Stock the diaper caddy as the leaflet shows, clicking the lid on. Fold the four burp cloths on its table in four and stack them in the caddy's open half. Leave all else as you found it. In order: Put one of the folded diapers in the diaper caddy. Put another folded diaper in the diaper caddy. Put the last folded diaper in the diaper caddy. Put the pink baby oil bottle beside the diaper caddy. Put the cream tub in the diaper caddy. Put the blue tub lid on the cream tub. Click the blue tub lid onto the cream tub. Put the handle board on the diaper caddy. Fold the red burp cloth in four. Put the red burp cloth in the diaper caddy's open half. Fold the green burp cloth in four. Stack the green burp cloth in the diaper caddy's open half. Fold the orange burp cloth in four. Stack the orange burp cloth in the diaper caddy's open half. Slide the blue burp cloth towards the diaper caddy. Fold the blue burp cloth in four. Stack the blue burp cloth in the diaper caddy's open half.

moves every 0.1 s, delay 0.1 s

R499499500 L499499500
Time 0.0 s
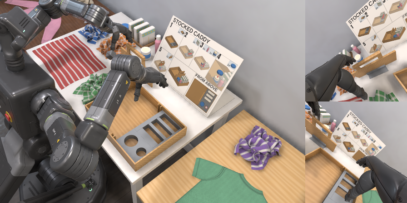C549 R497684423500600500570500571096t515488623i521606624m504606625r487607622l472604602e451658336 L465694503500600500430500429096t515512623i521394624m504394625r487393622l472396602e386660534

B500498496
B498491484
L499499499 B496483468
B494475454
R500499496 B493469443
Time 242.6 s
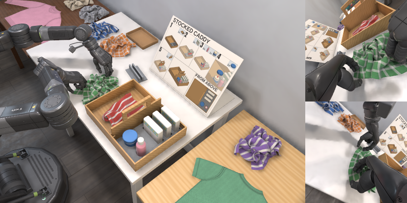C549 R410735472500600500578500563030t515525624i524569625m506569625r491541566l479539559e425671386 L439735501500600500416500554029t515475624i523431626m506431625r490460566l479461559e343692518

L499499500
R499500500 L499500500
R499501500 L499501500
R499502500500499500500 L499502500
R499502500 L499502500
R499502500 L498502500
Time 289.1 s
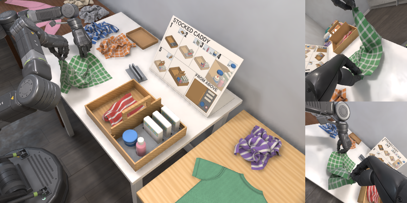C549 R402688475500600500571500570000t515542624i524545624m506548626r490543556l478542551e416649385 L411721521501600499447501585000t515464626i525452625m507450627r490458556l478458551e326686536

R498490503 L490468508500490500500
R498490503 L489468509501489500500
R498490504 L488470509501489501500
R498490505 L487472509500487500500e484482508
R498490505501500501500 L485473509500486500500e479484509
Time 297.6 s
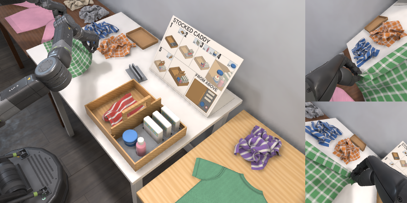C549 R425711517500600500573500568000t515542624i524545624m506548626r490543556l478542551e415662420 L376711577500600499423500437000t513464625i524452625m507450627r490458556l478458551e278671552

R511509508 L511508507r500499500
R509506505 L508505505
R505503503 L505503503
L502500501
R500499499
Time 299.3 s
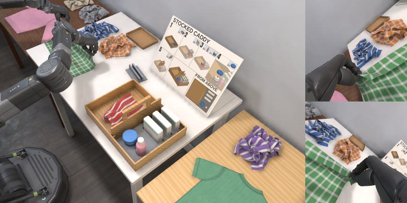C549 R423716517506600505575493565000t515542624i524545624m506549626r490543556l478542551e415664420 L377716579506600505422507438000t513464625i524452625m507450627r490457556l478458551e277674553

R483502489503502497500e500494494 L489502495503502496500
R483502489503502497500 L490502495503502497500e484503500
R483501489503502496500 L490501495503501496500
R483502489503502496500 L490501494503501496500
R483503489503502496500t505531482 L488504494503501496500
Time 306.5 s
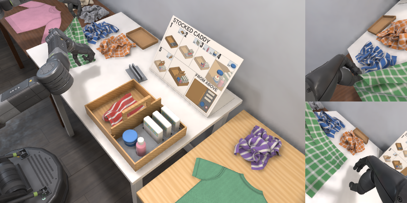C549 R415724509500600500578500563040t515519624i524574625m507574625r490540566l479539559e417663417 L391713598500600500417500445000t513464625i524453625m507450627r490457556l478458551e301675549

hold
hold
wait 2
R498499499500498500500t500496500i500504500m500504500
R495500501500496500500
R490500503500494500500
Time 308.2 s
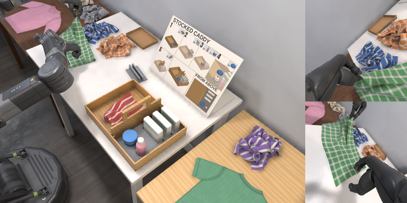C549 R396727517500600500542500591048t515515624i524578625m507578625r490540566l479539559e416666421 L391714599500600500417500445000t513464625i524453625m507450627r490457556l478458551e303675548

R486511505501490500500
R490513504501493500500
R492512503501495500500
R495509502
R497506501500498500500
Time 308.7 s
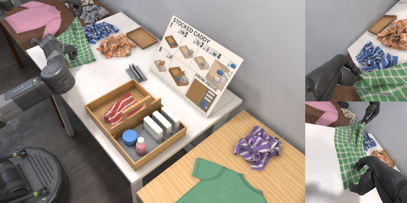C549 R390733520501600501529499596048t515515624i524578625m507578625r490540566l479539559e415670424 L391714599500600500417500445000t513464625i524453625m507450627r490457556l478458551e302675548

R498503499
hold
hold
hold
R501499499
hold
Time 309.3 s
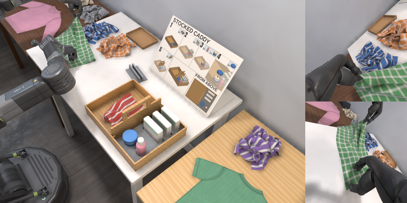C549 R389735520500600501528499596048t515515624i524578625m507578625r490540566l479539559e415672425 L391714599500600500417500445000t513464625i524453625m507450627r490457556l478458551e303675548

R500501499501500500500
R500502499
R500502499
R500502499
R500502499
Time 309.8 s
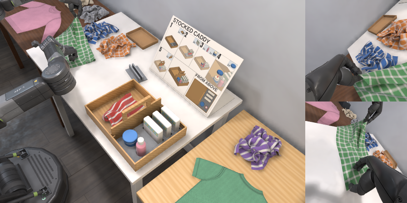C549 R390736521501600502528498596048t515515624i524578625m507578625r490540566l479539559e416672425 L391714599500600500417500445000t513464625i524453625m507450627r490457556l478458551e303675548

hold
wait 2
Rt500506500i500495500m500495500
hold
Rm500495500
Rt500504500i500496500m500495500
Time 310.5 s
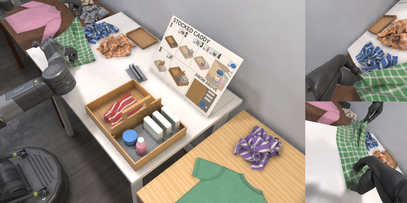C549 R390736521500600502528498596039t515519624i524574625m507574625r490540566l479539559e416673425 L391714599500600500417500445000t513464625i524453625m507450627r490457556l478458551e303675548

Rt500503500i500496500m500495500
Rt500503500i500496500m500495500
Rt500504500i500496500m500495500
Ri500496500m500495500
Rt500504500i500496500m500495500
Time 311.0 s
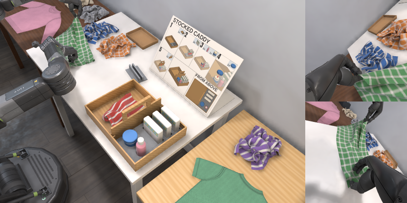C549 R390736521500600502528498596029t515523624i524569625m506566625r490540566l479539559e416673425 L391714599500600500417500445000t513464625i524453625m507450627r490457556l478458551e303675548

Rt500504500i500496500m500495500
Rt500504500i500496500m500495500
Rt500504500i500495500m500495500
Rt500504500i500495500m500495500
Rt500505500i500495500m500495500
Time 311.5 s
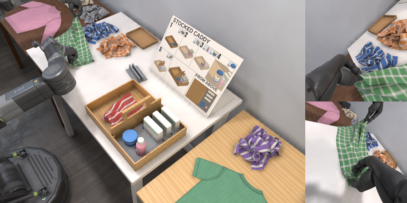C549 R390736521500600502528498596018t515528624i524562625m506559625r490540566l479539559e416673425 L391714599500600500417500445000t513464625i524453625m507450627r490457556l478458551e303675548

Rt500505500i500495500m500495500
Rt500505500i500495500m500495500
Rt500505500i500494500m500495500
Rt500505500i500494500m500495500
Rt500505500i500494500m500495500
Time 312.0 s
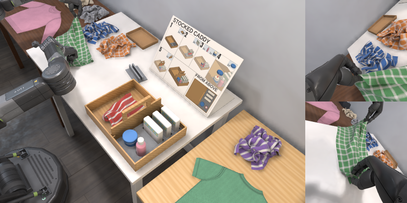C549 R390736521500600502528498596004t515535624i524555626m507551626r490540566l479539559e416673425 L391714599500600500417500445000t513464625i524453625m507450627r490457556l478458551e303675548

Rt500505500i499493499
Rt500507499i499493498
Rt500504499i499497499
R500501498t501518494i497491497m498490495r500500499l500500499
Rt503532486i495486493m497483490r500500497l500500497
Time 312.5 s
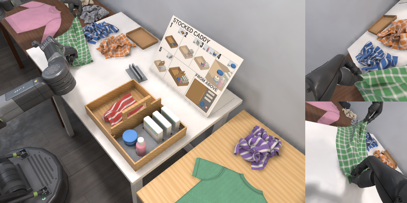C549 R390736521501600502528498596000t515535625i524550626m507550627r490540566l479539559e416673425 L391714599500600500417500445000t513464625i524453625m507450627r490457556l478458551e303675548

Rt505541478i494481490m497479486
Ri494482491r500500497
Ri493483492m497480487r500500497l501501498
Rt504539479l501501498
Rr500500497l500501498
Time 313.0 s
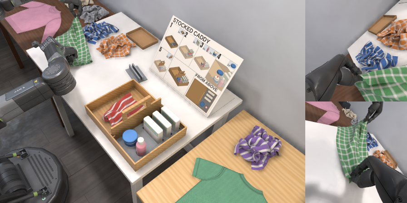C549 R390736521501600502528498596000t516537625i523547625m506549626r491540562l479540555e416673425 L391714599500600500417500445000t513464625i524453625m507450627r490457556l478458551e303675548

Ri494483491r500500497l500500498
Rl500500498
Rr499501497l500501498
Rl500501498
hold
R500499496r500501499l500501499 L500499497
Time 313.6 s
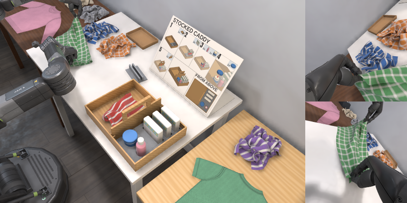C549 R390736521501600502528498596000t516537625i524548625m506549626r490541557l479541552e416673425 L391714599500600500417500445000t513464625i524453625m507450627r490457556l478458551e303675548

R501498494r500502499e501496496 L502499494
R503496490 L503499490
R505494486 L504498487
R506492483500501500500 L505499484
R507491481499500501500 L507500481
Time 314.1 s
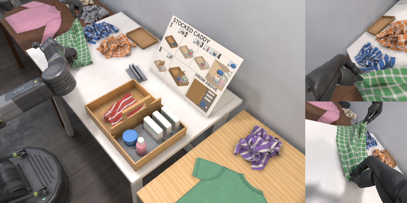C549 R391735517501600502528498596000t516537625i524548625m506548626r490543556l478542551e417671422 L393714596500600500417500445000t513464625i524453625m507450627r490457556l478458551e302675548

R507491479499500501500 L507501480e502496499
R508492479499500500500 L507502480
R508493478 L507504480
R508495478 L506507480
R509497478 L505509480
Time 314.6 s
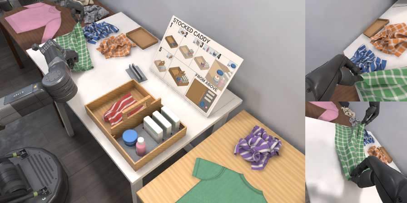C549 R395732507500600500529500596000t516537625i524548625m506548626r490543556l478542551e420669412 L396715587500600500417500445000t513464625i524453625m507450627r490457556l478458551e301673548

R509499478e505498479 L504510480
R508499478 L504511481
R508499478 L504511481
R509499478 L504512481
R508499478 L505512481
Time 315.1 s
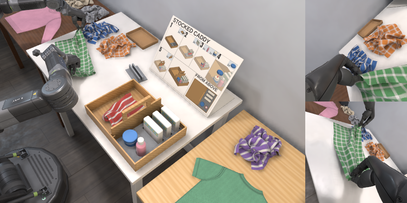C549 R400731497500600501529499596000t516537625i524548625m506548626r490543556l478542551e423669401 L399721577500600500417500445000t513464625i524453625m507450627r490457556l478458551e301674549

R507499481 L504510483
R506499484 L503508486e504500499
R504499488 L501505490e504499499
R503499491 L501503493e503500499
L500501496e503499499
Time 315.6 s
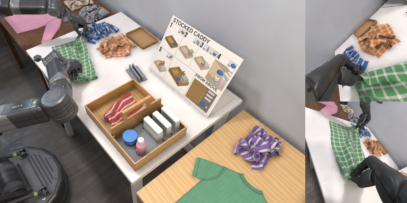C549 R403731488500600500529500596000t516537625i524548625m506548626r490543556l478542551e425670391 L401727570500600500417500445000t513464625i524453625m507450627r490457556l478458551e301675549

L499501498e503502500
Le502502500
hold
hold
hold
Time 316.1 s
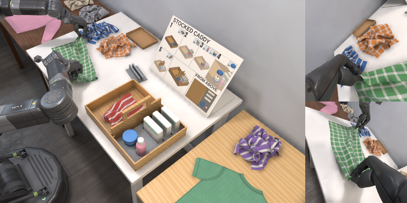C549 R404731487500600500529500596000t516537625i524548625m506548626r490543556l478542551e425670390 L401727569500600500417500445000t513464625i524453625m507450627r490457556l478458551e301675549

hold
R499499500 L499499500
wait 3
Lt507458478i493517491m497521487
Lt505469486i496509495m498512491r500501502l500501501
Lt503493496i500492501m500494498r501504504l500501503
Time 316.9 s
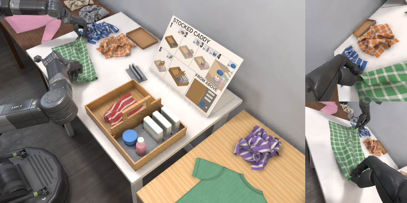C549 R404731487500600500529500596000t516537625i524548625m506548626r490543556l478542551e425670390 L401727569500600500417500445000t513464625i524453625m507450627r490457556l478458551e301675549

Lt502509499i500481501m499485498r500502508l501503506
Lt502514500i500482501m499482499r500501507l501502507
Lt501516501i499483500m499485500
Lt500508500i499493499m500493500r500500502
Lt500502500i500497500m500499501r500500501
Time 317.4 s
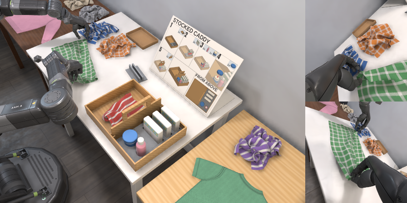C549 R404731487500600500529500596000t516537625i524548625m506548626r490543556l478542551e425670390 L401727569500600500417500445030t515476624i524431626m506430625r490460565l479461559e301675549

Lm500501500r500500501
Lt500499500m500501500
Li500501500
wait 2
L498495499500501500500t500506500i500494500m500494500
L497490499500503500500t500509500i500491500m500491500
L494483500500505500500
L492478500500508500500
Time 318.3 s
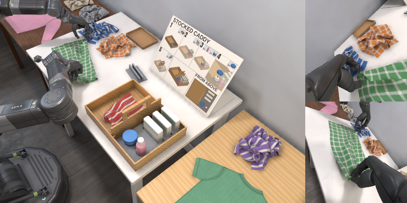C549 R404731487500600500529500596000t516537625i524548625m506548626r490543556l478542551e425670390 L401726569500600500416500446040t515480624i524426626m506425625r490460566l479461559e301675549

L489476499500511500500
L487477499500513500500
L484482498500514500500
L482487497500515500500
L480493496500516500500e483503505
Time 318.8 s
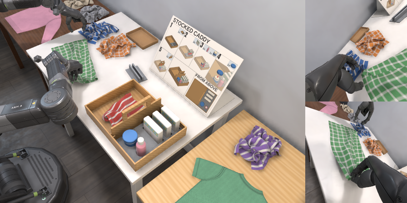C549 R404731487500600500529500596000t516537625i524548625m506548626r490543556l478542551e425670390 L395715569500600500407500464048t515485624i524422626m506421625r490460566l479461559e294673550

L480495496500517500500e482503504
L479497497500516500500
L479496497499516500500
L479497496499517501500
L480496496500516500500
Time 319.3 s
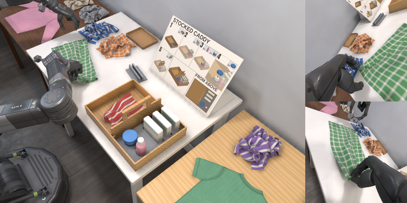C549 R404731487500600500529500596000t516537625i524548625m506548626r490543556l478542551e425670390 L386713568500600500401500488048t515485624i524422626m506421625r490460566l479461559e285675553

L482497496500514500500
L484497496500513500500
L488497497500509501500
L492497498500506500500
hold
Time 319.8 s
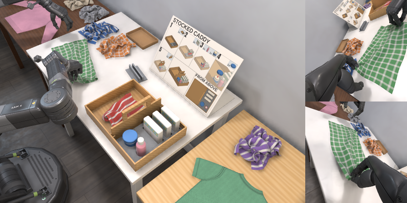C549 R404731487500600500529500596000t516537625i524548625m506548626r490543556l478542551e425670390 L377712566500600500401500515048t515485624i524422626m506421625r490460566l479461559e280678554

hold
hold
hold
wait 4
L499501497500501500500
L497504494500502500500
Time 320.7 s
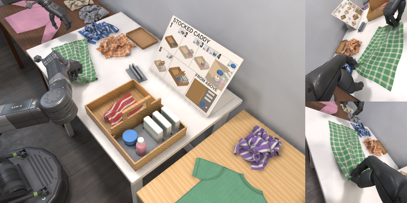C549 R404731487500600500529500596000t516537625i524548625m506548626r490543556l478542551e425670390 L376712566500600500402500518048t515485624i524422626m506421625r490460566l479461559e279678554

L495508491500503500500
L493511489500504500500
L491515486500505500500
L489518483500506499500e487506501
L489519482500506499500
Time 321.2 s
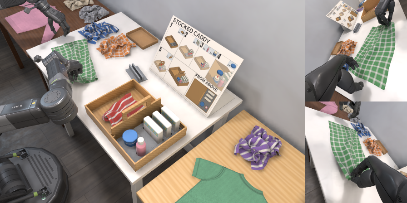C549 R404731487500600500529500596000t516537625i524548625m506548626r490543556l478542551e425670390 L373718561500600500403500524048t515485624i524422626m506421625r490460566l479461559e276681554

L489519483500506499500
L491521485500505500500
L492521487500504500500
L493520490
L494517492
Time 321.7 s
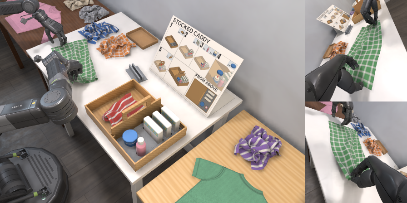C549 R404731487500600500529500596000t516537625i524548625m506548626r490543556l478542551e425670390 L368729554501600500406501533048t515485624i524422626m506421625r490460566l479461559e270685554

L496513494
L498508496
L499503498
L500500499500501500500
hold
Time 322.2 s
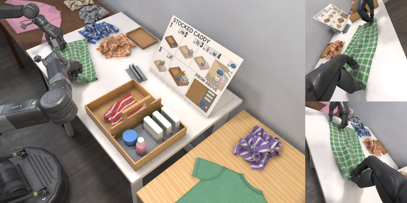C549 R404731487500600500529500596000t516537625i524548625m506548626r490543556l478542551e425670390 L367735552501600500406501533048t515485624i524422626m506421625r490460566l479461559e267688554

hold
hold
L499500499
hold
L499501499
L500502498
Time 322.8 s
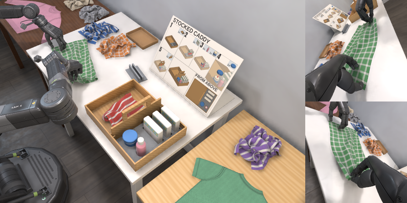C549 R404731487500600500529500596000t516537625i524548625m506548626r490543556l478542551e425670390 L367735552501600500406501534048t515485624i524422626m506421625r490460566l479461559e267688554

L500503498500499500500
L499502499
L499501499
L499501499
L500500499
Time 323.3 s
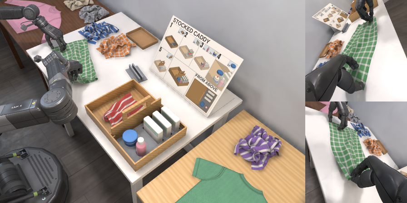C549 R404731487500600500529500596000t516537625i524548625m506548626r490543556l478542551e425670390 L367736552501600500406501533048t515485624i524422626m506421625r490460566l479461559e267689554

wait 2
Lt500494500i500506500m500505500
hold
Li500506500m500505500
Lt500496500i500506500m500505500
Lt500496500i500506500m500505500
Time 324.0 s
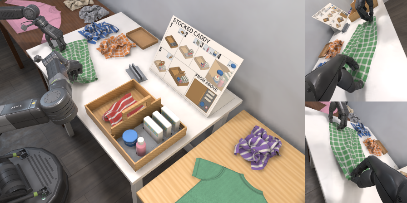C549 R404731487500600500529500596000t516537625i524548625m506548626r490543556l478542551e425670390 L367737552501600500406501533039t515480624i524427626m506426625r490460566l479461559e267689554

Lt500496500i500507500m500505500
Lt500496500i500507499m500505500
Lt500496500i500507499m500505500
Lt500495500i500506500m500505500
Lt500495500i500504500m500505500
